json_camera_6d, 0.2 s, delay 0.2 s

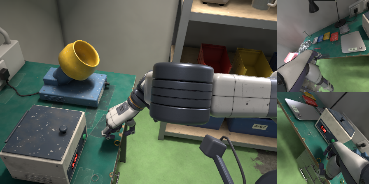R -64 152 787, -6 75 66, -95 16 -26, 17, tips 17 24 106, 17 69 107, 6 44 74, -10 40 66, -21 39 59. L 38 268 324, -6 75 66, 92 -21 33, 96, tips 15 12 123, 21 -106 124, 4 -106 125, -13 -107 122, -28 -104 102. Base. Camera 672, 6 -75 -66
{"right": {"position": [-0.064, 0.152, 0.787], "rotation": [0.305, 0.642, -0.703, -0.951, 0.162, -0.264], "gripper": 0.017, "thumb": [0.017, 0.024, 0.106], "index": [0.017, 0.069, 0.107], "middle": [0.006, 0.044, 0.074], "ring": [-0.010, 0.040, 0.066], "little": [-0.021, 0.039, 0.059]}, "left": {"position": [0.038, 0.268, 0.324], "rotation": [-0.383, -0.626, 0.680, 0.922, -0.210, 0.325], "gripper": 0.096, "thumb": [0.015, 0.012, 0.123], "index": [0.021, -0.106, 0.124], "middle": [0.004, -0.106, 0.125], "ring": [-0.013, -0.107, 0.122], "little": [-0.028, -0.104, 0.102]}, "base": [0.000, 0.000, 0.000]}

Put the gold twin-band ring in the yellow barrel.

{"right": {"position": [-0.066, 0.153, 0.789], "rotation": [0.426, 0.616, -0.662, -0.903, 0.243, -0.355], "gripper": 0.017, "thumb": [0.017, 0.025, 0.106], "index": [0.017, 0.069, 0.107], "middle": [0.006, 0.044, 0.075], "ring": [-0.010, 0.040, 0.066], "little": [-0.021, 0.039, 0.060]}, "left": {"position": [0.038, 0.268, 0.324], "rotation": [-0.383, -0.626, 0.680, 0.922, -0.210, 0.325], "gripper": 0.096, "thumb": [0.015, 0.012, 0.123], "index": [0.021, -0.106, 0.124], "middle": [0.004, -0.106, 0.125], "ring": [-0.013, -0.107, 0.122], "little": [-0.028, -0.104, 0.102]}, "base": [0.000, 0.000, 0.000]}
